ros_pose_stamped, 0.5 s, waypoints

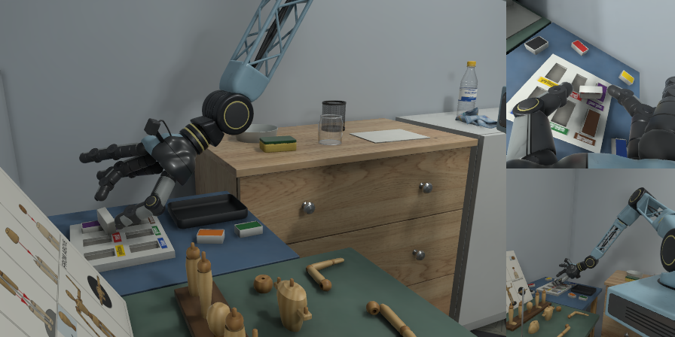R 861 -40 70, 70 46 -55, 67 -67 31, 62, tips 0 -44 176, 30 125 157, 0 41 178, -30 125 157. Base. Camera 540 679 349, 9 -96 -28, -100 -9 -1
pose: {position: {x: 0.8615, y: -0.0398, z: 0.0701}, orientation: {x: -0.781, y: -0.403, z: -0.474, w: 0.047}}
gripper: {position: 0.0622}
thumb: {thumb_x: 0.0000, thumb_y: -0.0443, thumb_z: 0.1758}
index: {index_x: 0.0303, index_y: 0.1247, index_z: 0.1568}
middle: {middle_x: 0.0000, middle_y: 0.0412, middle_z: 0.1779}
ring: {ring_x: -0.0303, ring_y: 0.1247, ring_z: 0.1568}
base: {forward: 0.0000, left: 0.0000, turn_left: 0.000}

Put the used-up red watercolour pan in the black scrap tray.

pose: {position: {x: 0.8727, y: -0.0408, z: 0.0489}, orientation: {x: -0.781, y: -0.402, z: -0.475, w: 0.046}}
gripper: {position: 0.0546}
thumb: {thumb_x: 0.0000, thumb_y: -0.0418, thumb_z: 0.1758}
index: {index_x: 0.0303, index_y: 0.1246, index_z: 0.1562}
middle: {middle_x: 0.0000, middle_y: 0.0384, middle_z: 0.1779}
ring: {ring_x: -0.0303, ring_y: 0.1246, ring_z: 0.1562}
base: {forward: 0.0002, left: 0.0000, turn_left: 0.000}
